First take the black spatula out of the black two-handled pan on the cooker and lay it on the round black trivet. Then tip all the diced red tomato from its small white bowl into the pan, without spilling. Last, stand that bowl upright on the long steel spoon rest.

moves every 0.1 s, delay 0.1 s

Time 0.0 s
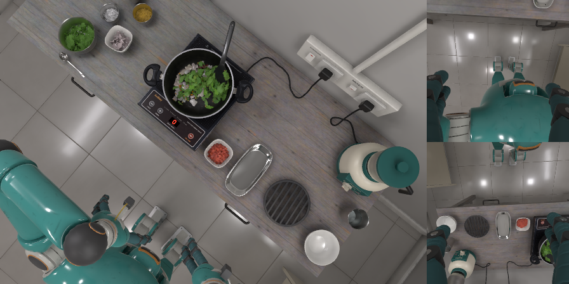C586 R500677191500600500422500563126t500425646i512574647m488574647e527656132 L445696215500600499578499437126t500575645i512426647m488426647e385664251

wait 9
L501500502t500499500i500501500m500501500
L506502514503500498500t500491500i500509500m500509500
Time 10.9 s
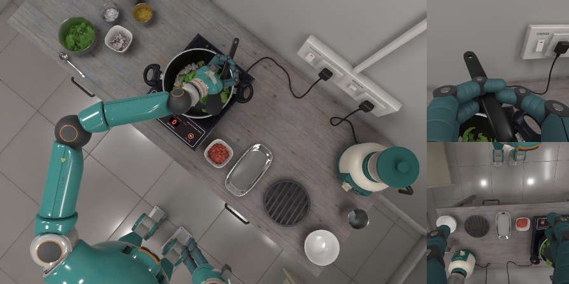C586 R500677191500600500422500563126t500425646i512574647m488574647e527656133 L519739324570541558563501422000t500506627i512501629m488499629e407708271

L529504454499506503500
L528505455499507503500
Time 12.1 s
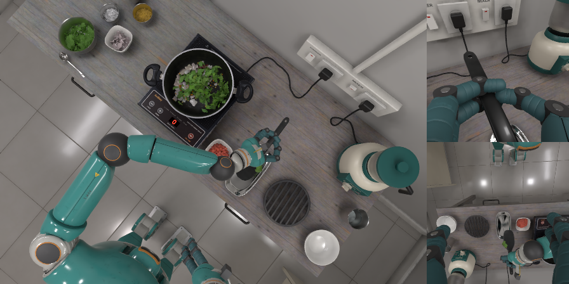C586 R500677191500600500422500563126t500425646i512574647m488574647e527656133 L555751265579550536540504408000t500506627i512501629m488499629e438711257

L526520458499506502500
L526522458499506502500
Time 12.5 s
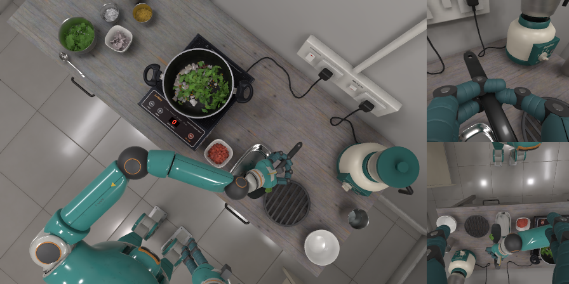C586 R500677191500600500422500563126t500425646i512574647m488574647e527656133 L566760246580553528531504405000t500506627i512501629m488499629e450717247

L525524459499505502500
L525524459499506502500
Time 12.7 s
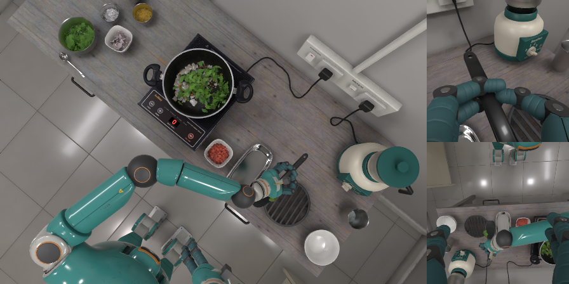C586 R500677191500600500422500563126t500425646i512574647m488574647e527656133 L572765237580555525527504404000t500506627i512501629m488499629e455720240

L524526461500506502500
L521531465500505502500
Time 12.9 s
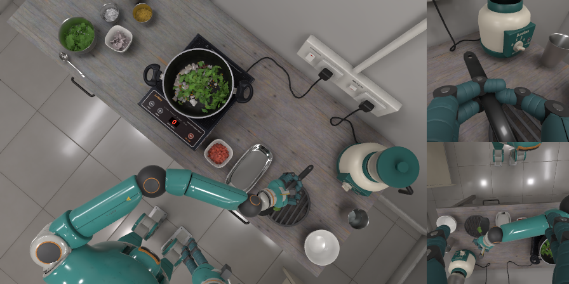C586 R500677191500600500422500563126t500425646i512574647m488574647e527656133 L577771228580556521523504403000t500506627i512501629m488499629e460725231

L517535472499504501500
L509536485
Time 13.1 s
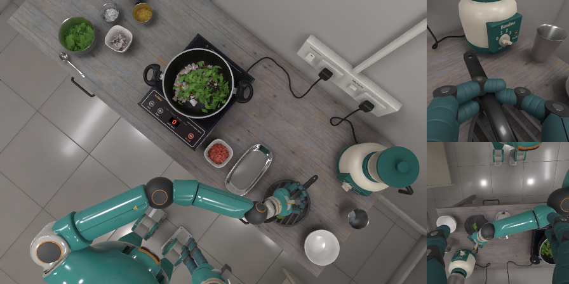C586 R500677191500600500422500563126t500425646i512574647m488574647e527656133 L581778221580557518519504402000t500506627i512501629m488499629e463730223

L503533496
L500525501
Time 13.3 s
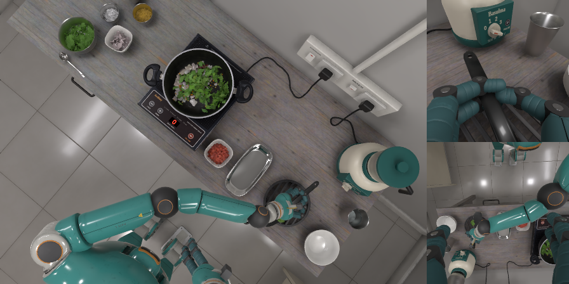C586 R500677191500600500422500563126t500425646i512574647m488574647e527656133 L583785218580557517518503402000t500506627i512501629m488499629e464735219

L500516500
L500507500
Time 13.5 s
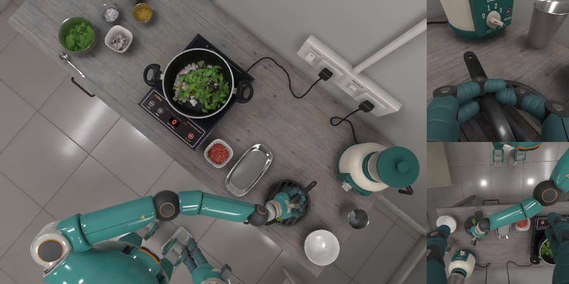C586 R500677191500600500422500563126t500425646i512574647m488574647e527656133 L583790218580557517518503402000t500506627i512501629m488499629e464737217

hold
hold
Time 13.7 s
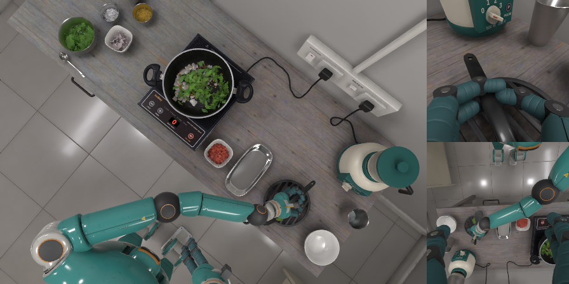C586 R500677191500600500422500563126t500425646i512574647m488574647e527656133 L583791218580557517518503402000t500506627i512501629m488500629e464738217

Lt500494497i500505497m500505497
Lt500496498i500504498m500503498
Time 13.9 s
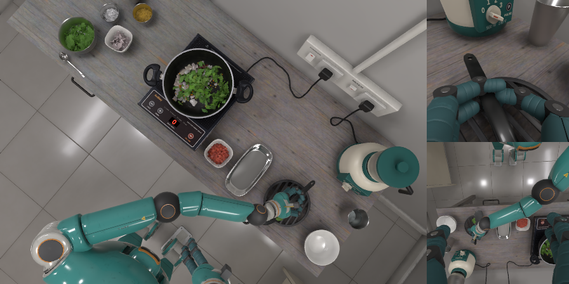C586 R500677191500600500422500563126t500425646i512574647m488574647e527656133 L583791218580557517518503402000t500506627i512501629m488500629e464738217

Lm500494505
Lm500491506
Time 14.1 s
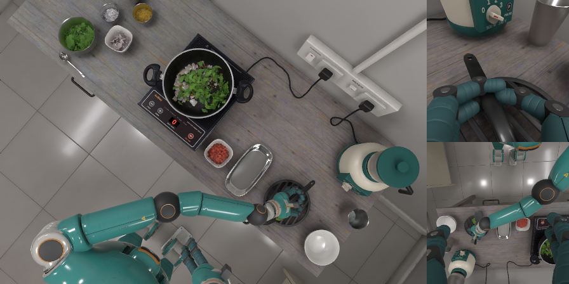C586 R500677191500600500422500563126t500425646i512574647m488574647e527656133 L583791218580557517518503402000t500506627i512501629m488499629e464738217

Lm500490506
Lm500490505
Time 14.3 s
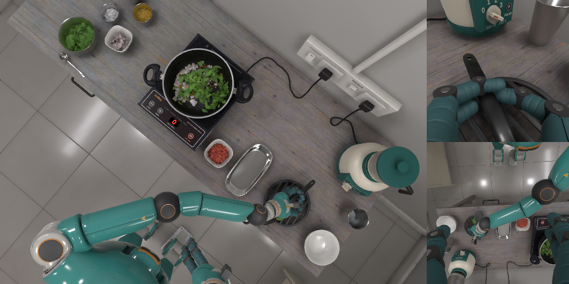C586 R500677191500600500422500563126t500425646i512574647m488574647e527656133 L583791218580557517518503402000t500506627i512500630m488494633e464738217

Lt500496498m500490505
Lm500489504
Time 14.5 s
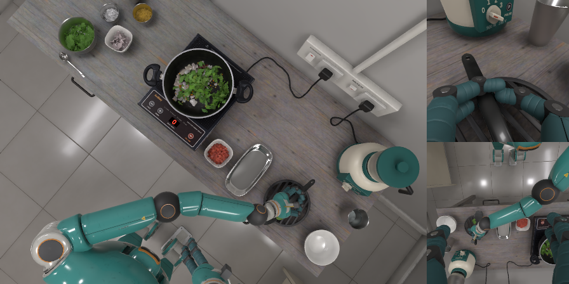C586 R500677191500600500422500563126t500425646i512574647m488574647e527656133 L583791218580557517518503402000t500505627i512500630m488489636e464738217

Lm500489504
Lm500489503
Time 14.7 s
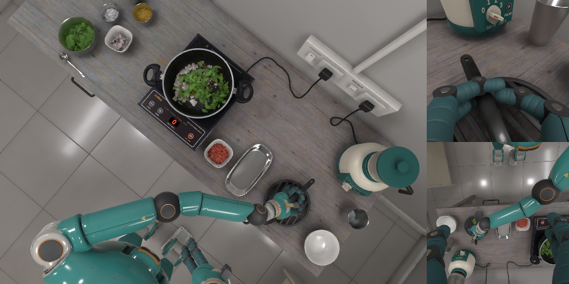C586 R500677191500600500422500563126t500425646i512574647m488574647e527656133 L583791218580557517518503402000t500505627i512500630m488483639e464738217

Lm500489503
Lm500488502
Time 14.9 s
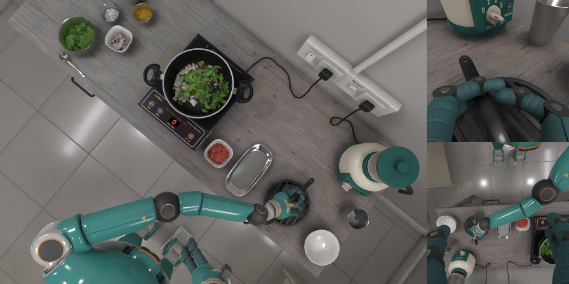C586 R500677191500600500422500563126t500425646i512574647m488574647e527656133 L583791218580557517518503402000t500505628i512500630m488476641e464738217

Lm500488502
Lm500488502
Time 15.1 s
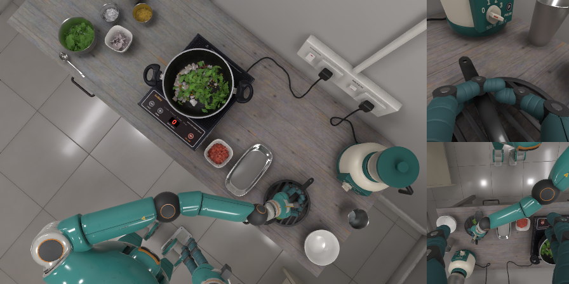C586 R500677191500600500422500563126t500425646i512574647m488574647e527656133 L583791218580557517518503402003t500505628i512500630m488470642e464738217

Lm500488501
Lm500489500
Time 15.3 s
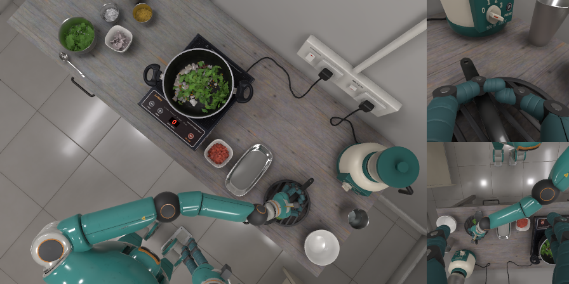C586 R500677191500600500422500563126t500425646i512574647m488574647e527656133 L583791218580557517518503402007t500505628i512500630m488463644e464738217

Lm500488500
Lm500488500
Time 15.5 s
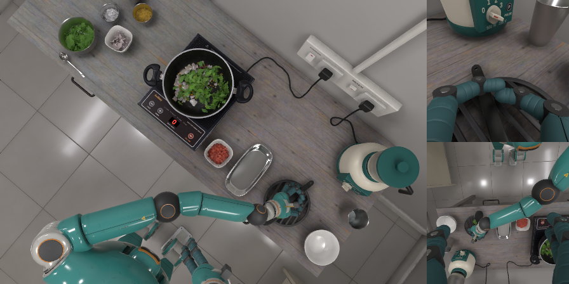C586 R500677191500600500422500563126t500425646i512574647m488574647e527656133 L583791218580557517518503402010t500505628i512500630m488456644e464738217

Lm500493501
hold
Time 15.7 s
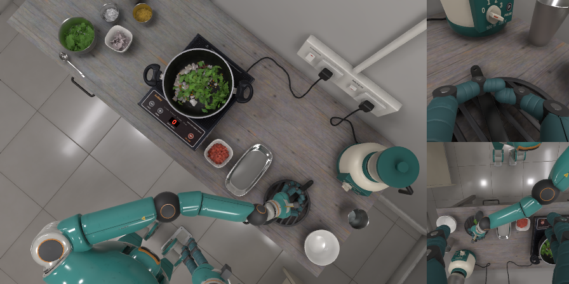C586 R500677191500600500422500563126t500425646i512574647m488574647e527656133 L583791218580557517518503402014t500505628i512500630m488449644e464738217

Lm500499501
Lm500499501
Lm500498501
Lm500498501
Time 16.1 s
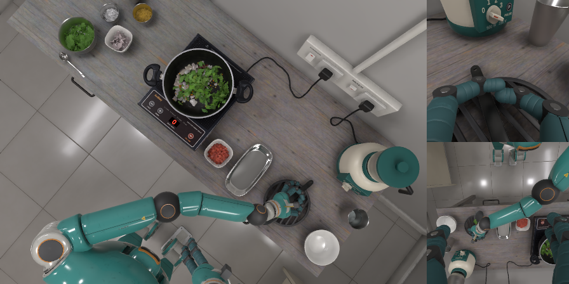C586 R500677191500600500422500563126t500425646i512574647m488574647e527656133 L583791218580557517518503402015t500505628i512500630m488446645e464738217

Lm500498501
Lm500498501
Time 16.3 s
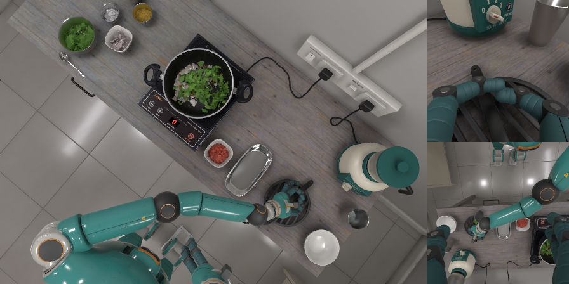C586 R500677191500600500422500563126t500425646i512574647m488574647e527656133 L583791218580557517518503402016t500505628i512500630m488445646e464738217

Lm500498501
hold
